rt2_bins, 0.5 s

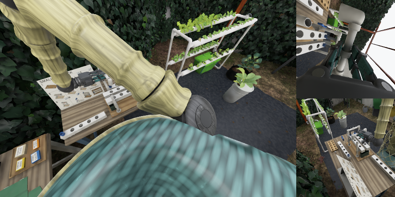R 682 -278 357, -23 -96 -16, -4 -16 99, 28. Base. Camera 95 -34 853, 33 -45 -83, -80 -60 1

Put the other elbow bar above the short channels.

0 111 156 108 101 135 102 254 128 128 128
